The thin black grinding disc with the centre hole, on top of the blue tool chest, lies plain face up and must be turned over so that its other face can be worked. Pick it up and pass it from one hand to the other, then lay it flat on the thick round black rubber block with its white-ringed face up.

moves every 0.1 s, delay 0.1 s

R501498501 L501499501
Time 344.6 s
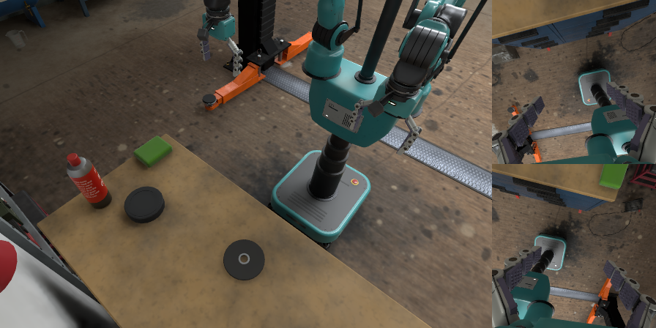C552 R481642458500600500424500565116e565571525 L584643383500600500424500565116e644568471

L494503497499500501500
L483510490498501502500
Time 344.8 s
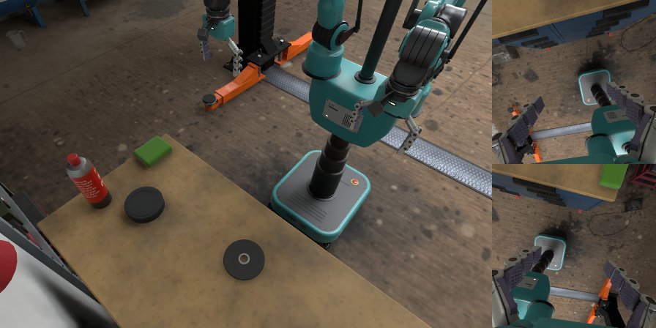C552 R481642458500600500424500565116e565571525 L584643383500600500424500565116e644568471

L469519482496501504500
L457526475494501505500
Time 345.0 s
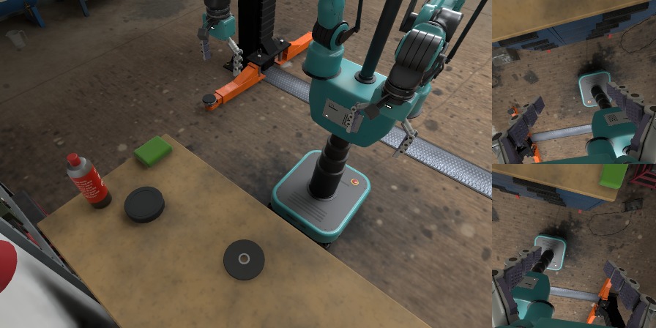C552 R481642458500600500424500565116e565571525 L580646381499600499424500565116e643569469

L451530472493501506500
L449531471493502507500
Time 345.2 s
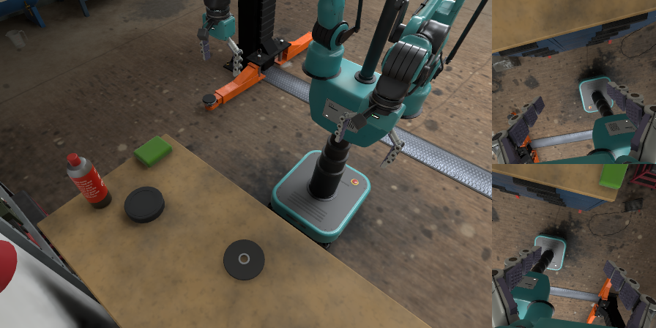C552 R481642458500600500424500565116e565571525 L570652374495600494425500566116e637571462

L449531471493502507500
L449532470493501507500
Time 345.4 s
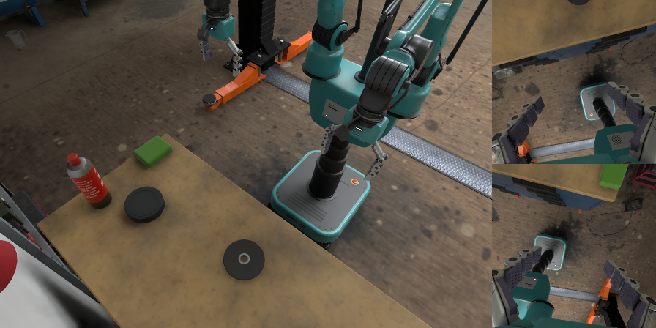C552 R481642458500600500424500565116e565571525 L563657370492599491426500567116e635572460

L448532470493501507500
L448532470493501507500
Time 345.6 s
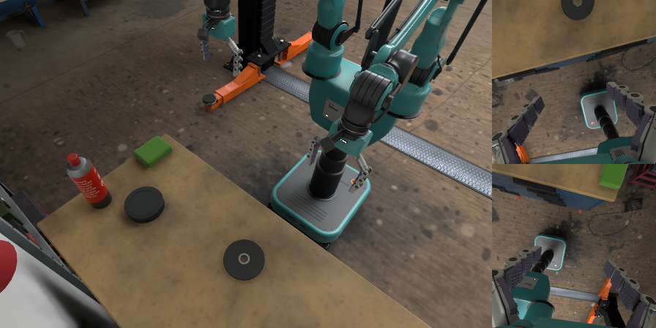C552 R481642458500600500424500565116e565571525 L554663365488599487426500567116e629575454

L448531470492502507500
L449531470492502507500
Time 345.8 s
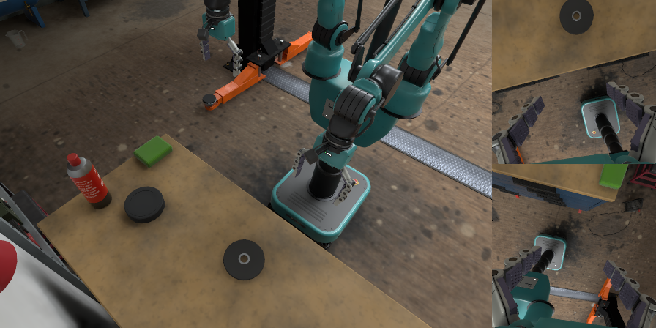C552 R481642458500600500424500565116e565571525 L544669359484597484426500568116e624579449

L449531470492502507500
L449532470493501507500
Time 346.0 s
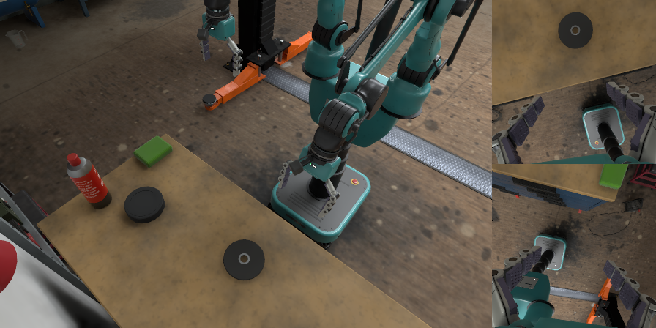C552 R481642458500600500424500565116e565571525 L533676353480596478427500569116e615586442

L450533470493501507500
L452535469494501507500
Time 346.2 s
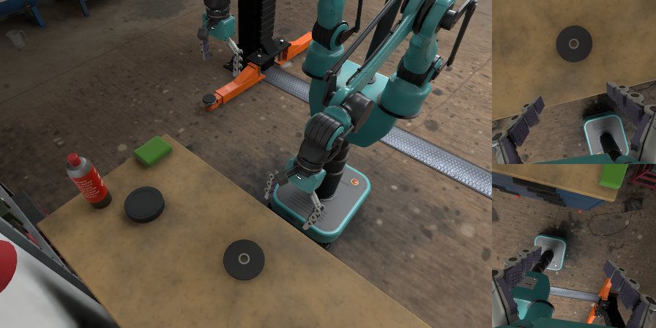C552 R481642458500600500424500565116e565571525 L526681349477594476428500569116e612589440

L455537470494501506500
L459540470496501504500
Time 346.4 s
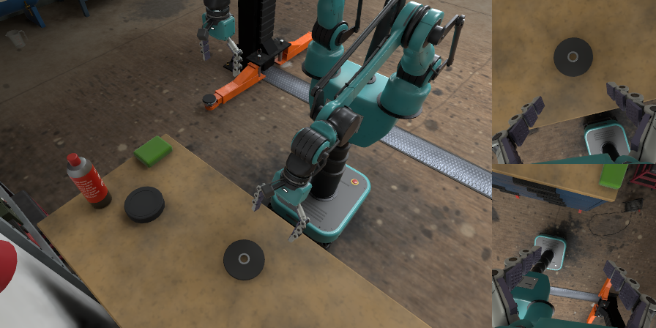C552 R481642458500600500424500565116e565571525 L515689342473592472428500570116e604600433

L467537474497501503500
L477530480
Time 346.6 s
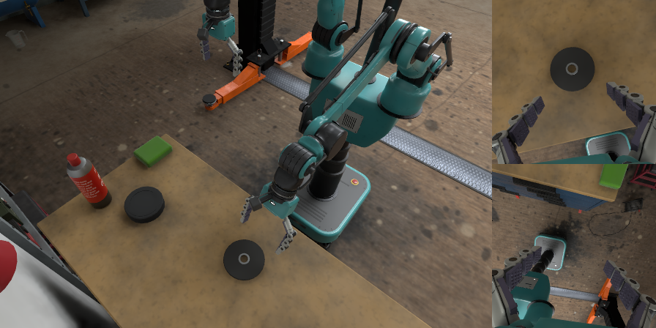C552 R481642458500600500424500565116e565570525 L510695338471591471429500570116e601604430

L488519488
L496508495
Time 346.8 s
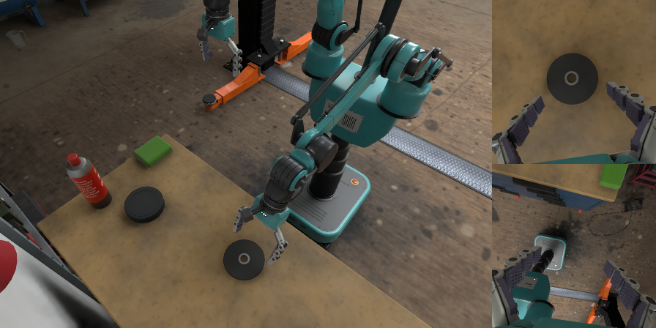C552 R481642458500600500424500565116e566570525 L506700334470591470429500570116e598612427

L500501498
hold
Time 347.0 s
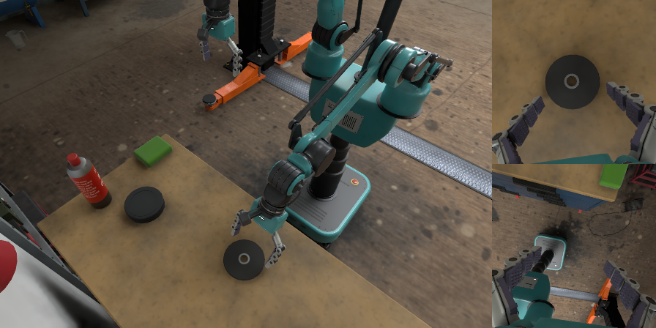C552 R481642458500600500424500565116e566570525 L505702333470591470429500570116e596615426

R501499500
hold
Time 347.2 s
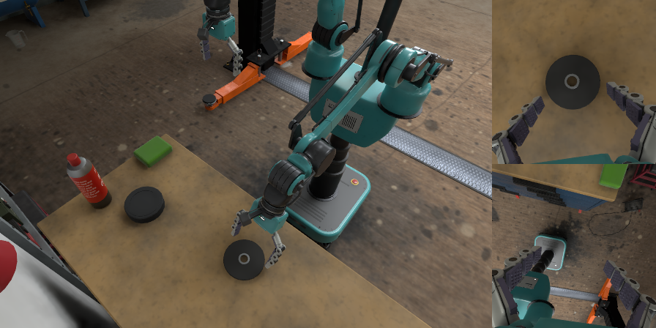C552 R481642458500600500424500565116e566570525 L505702333470591470429500570116e596616426

hold
L501498501
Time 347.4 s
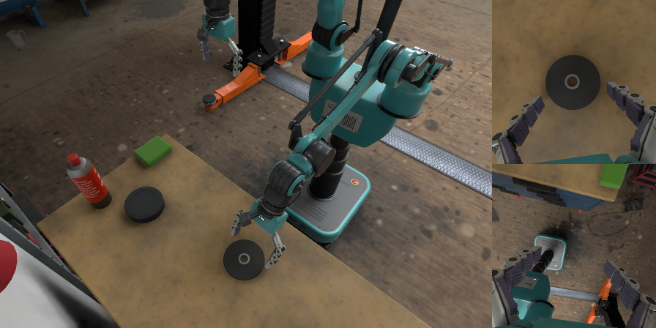C552 R481642458500600500424500565116e565571525 L505702333470591470429500570116e596616426

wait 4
L502497501
hold
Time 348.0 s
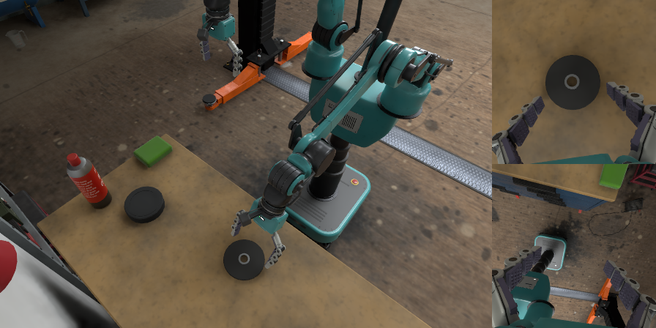C552 R481642458500600500424500565116e565571525 L505702333470591470429500570116e596616426

L502497501
hold
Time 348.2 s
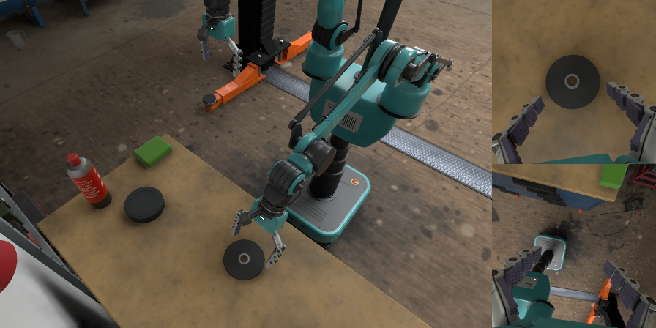C552 R481642458500600500424500565116e565571525 L505701333470591470429500570116e597615426

hold
L498504497
L494510493
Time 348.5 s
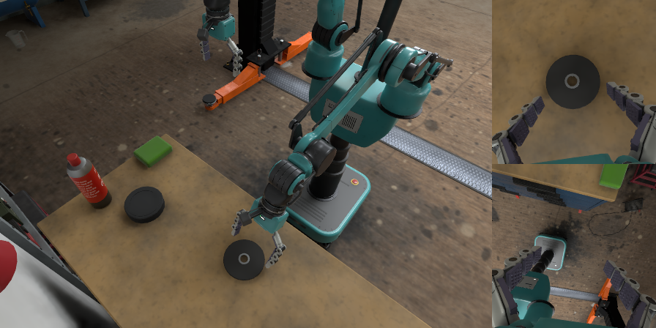C552 R481642458500600500424500565116e565571525 L505701333470591470429500570116e597615426

L491512489
L489510488499500500500
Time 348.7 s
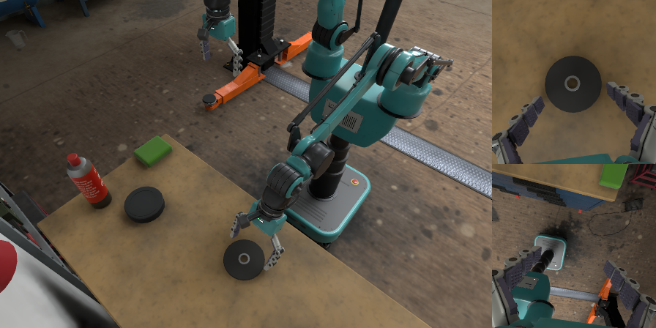C552 R481642458500600500424500565116e565571525 L504704332470591470429500570116e596618425

L489505488
L489501490
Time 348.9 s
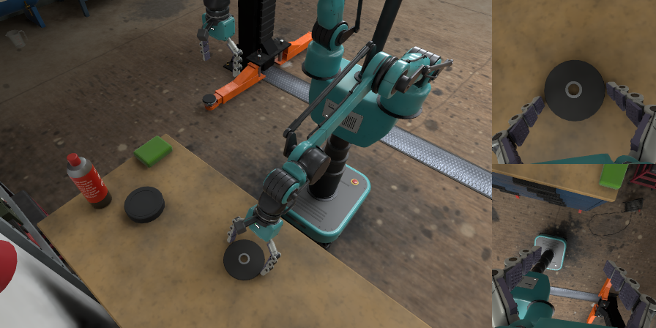C552 R481642458500600500424500565116e565571525 L502706329470591470429500570116e594623423

L493499493
hold
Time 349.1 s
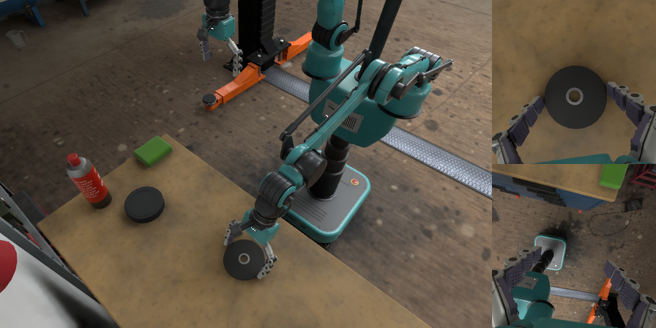C552 R481642458500600500424500565116e565570525 L499706328470591470429500570116e593627422

hold
L502498501500500501485
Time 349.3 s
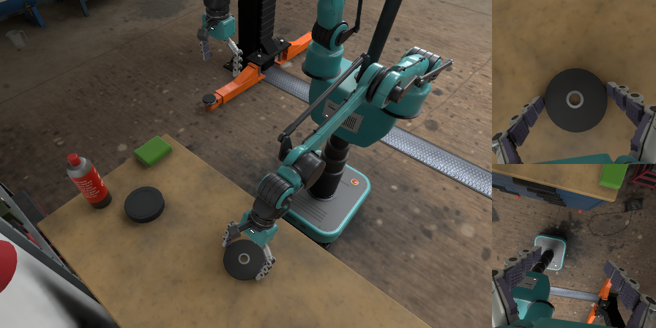C552 R481642458500600500424500565116e566570525 L499706327470591469429500570116e592630422

hold
hold
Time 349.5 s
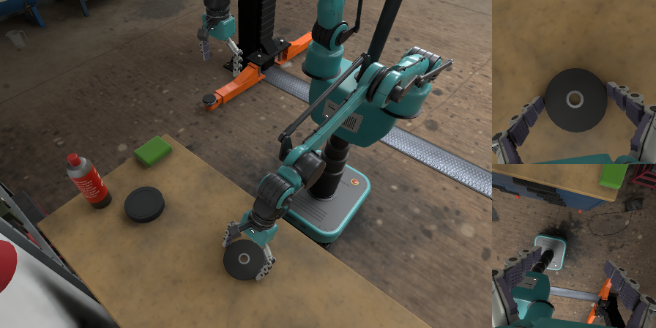C552 R481642458500600500424500565116e566570525 L499706327470590470429500570116e592630422

L501498500
hold
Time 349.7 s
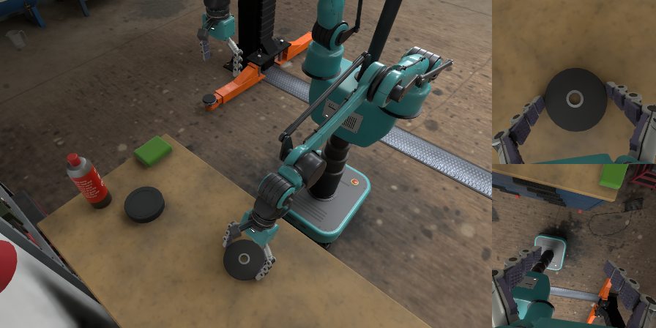C552 R481642458500600500424500565116e565570525 L499706327470590469429500570113e593629422

hold
hold
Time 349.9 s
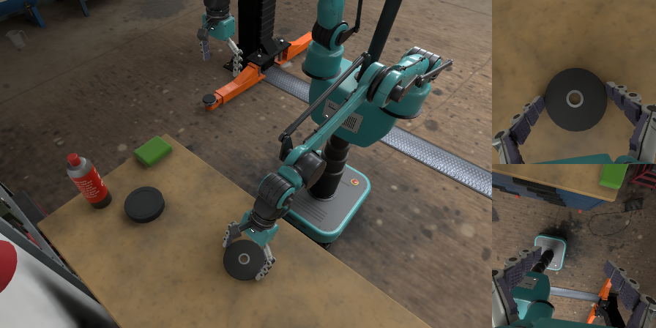C552 R481642458500600500424500565116e565571525 L499706327470590470429500570113e593629422

R500499493498503498500 L500486502501501502500
R499499485496506495500 L498473505502502505500
R497499476493510492500 L495467510504504511500
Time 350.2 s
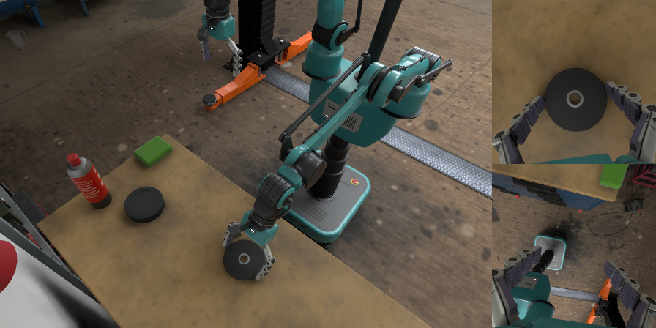C552 R481642457501600500425501566116e565571525 L499705327469590470429499571113e593629422

R496499471492513490500 L491469514506506516500
R495500467491514489500 L489472517507507520500
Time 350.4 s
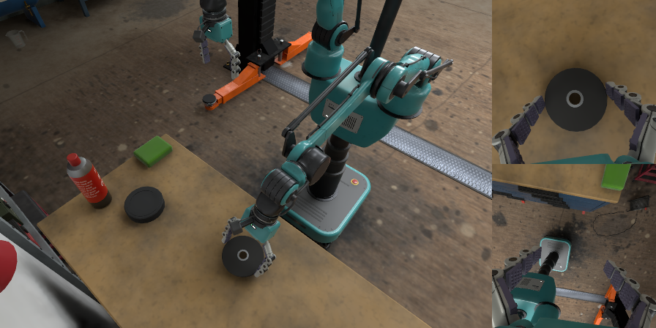C552 R480642452507600495430508571116e560573521 L498698329462588473431492572113e596622423

R495500465490514489500 L489473518508507521500
R495500464490514489500 L489474518508508521500
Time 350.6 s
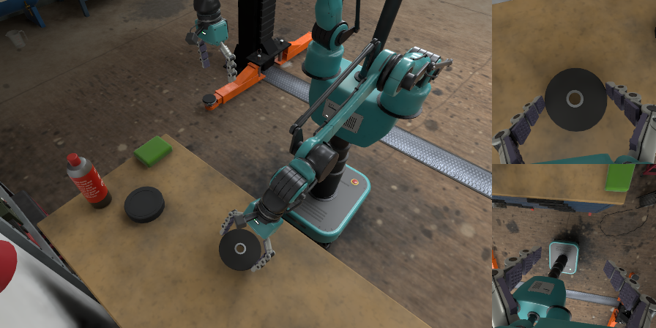C552 R480643447511599490435515575116e558574520 L496695331453585478435484574113e597619423

R496500465490515489500 L489474518508508521500
R496500465490515489500 L489474518508508522500
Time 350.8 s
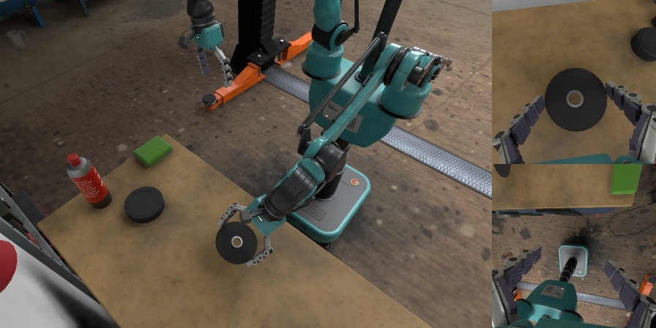C552 R478643441517597483443523579116e554576517 L494691334442580484441472576113e600615423

R495500465490515489500 L489473518508508522500
R495499464489514489500 L489473518508508522500
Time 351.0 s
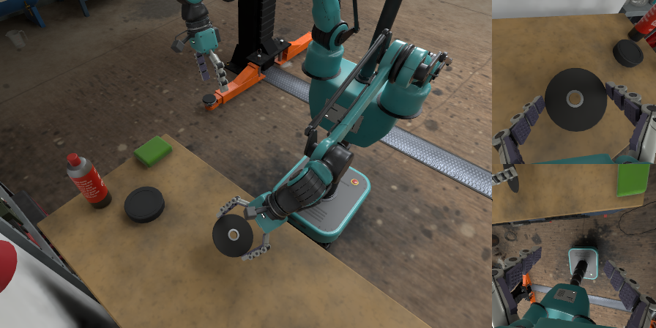C552 R477643435522595476453531582116e550578515 L492687337432572490449462577113e602613422

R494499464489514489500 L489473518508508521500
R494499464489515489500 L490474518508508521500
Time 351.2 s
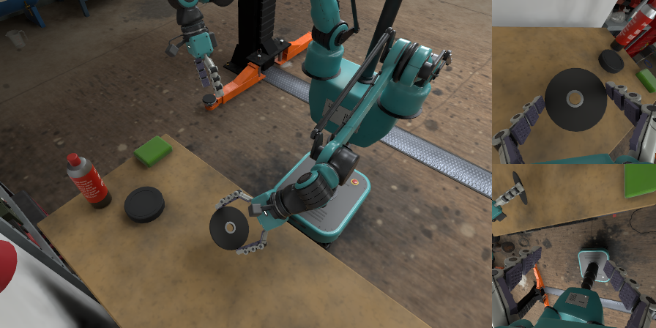C552 R476644426526590466465541584116e545581511 L489681341420561499460450577113e604612422

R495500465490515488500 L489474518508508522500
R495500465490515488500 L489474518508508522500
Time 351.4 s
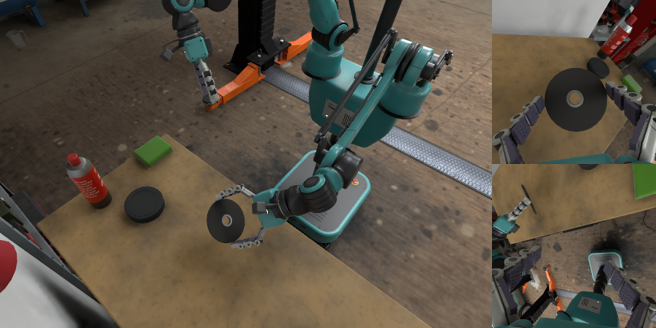C552 R475644421528587460473547584116e544582511 L487678343415553504468444576107e604612421

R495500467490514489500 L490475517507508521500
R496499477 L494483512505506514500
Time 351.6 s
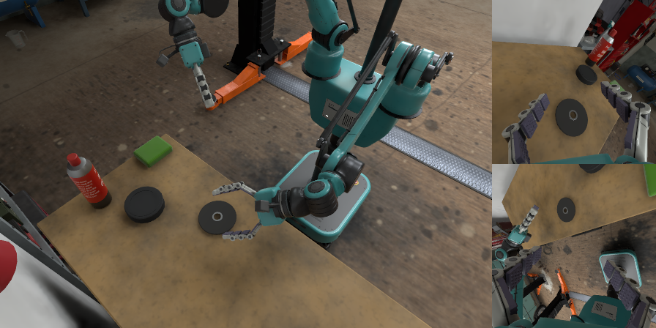C552 R474644415531583453485553583116e542585509 L485674346409541510480437575101e604614420

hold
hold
